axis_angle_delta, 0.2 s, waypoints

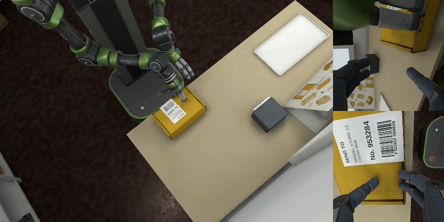R 489 29 913, 17 1 -98, -98 -5 -17, 34, tips 0 -26 145, 12 25 147, -12 25 147. L 444 117 963, 85 5 -53, -53 -3 -85, 65, tips 0 41 145, 12 -40 147, -12 -41 147. Base. Camera 1005 -177 2334, -33 7 -94, 59 80 -14

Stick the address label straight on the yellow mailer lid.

right position: 0.0 -0.1 -0.5; rotation: -0.27 0.96 -0.12 0.2; gripper: 4.0; thumb: 0.0 0.0 0.0; index: 0.0 0.5 0.1; middle: 0.0 0.5 0.1
left position: 0.0 0.0 0.0; gripper: 6.5; thumb: 0.0 0.0 0.0; index: 0.0 0.0 0.0; middle: 0.0 0.0 0.0
base: 0.0 0.0 0.0
